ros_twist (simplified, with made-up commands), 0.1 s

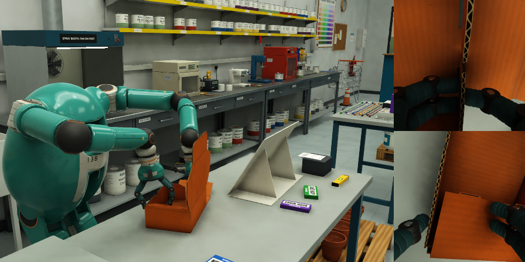R 431 -84 879, 16 7 -98, 90 39 18, 71, tips 0 -44 144, 12 44 145, -12 44 145. L 502 124 834, 12 2 -99, -10 100 0, 0, tips 0 10 128, 12 -6 129, -12 -6 129. Base. Camera 990 -1254 1438, -33 92 -23, 94 34 1

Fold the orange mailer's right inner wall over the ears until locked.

right_twist: {linear: {x: 0.004, y: -0.018, z: -0.045}, angular: {x: -0.25, y: 0.61, z: -0.19}}
right_gripper: {position: 0.070}
right_thumb: {thumb_x: 0.000, thumb_y: 0.000, thumb_z: 0.000}
right_index: {index_x: 0.000, index_y: 0.000, index_z: 0.000}
right_middle: {middle_x: 0.000, middle_y: 0.000, middle_z: 0.000}
left_twist: {linear: {x: 0.000, y: 0.000, z: 0.000}, angular: {x: 0.00, y: 0.00, z: 0.00}}
left_gripper: {position: 0.000}
left_thumb: {thumb_x: 0.000, thumb_y: 0.000, thumb_z: 0.000}
left_index: {index_x: 0.000, index_y: 0.000, index_z: 0.000}
left_middle: {middle_x: 0.000, middle_y: 0.000, middle_z: 0.000}
cmd_vel: {linear: {x: 0.000, y: 0.000}, angular: {z: 0.00}}
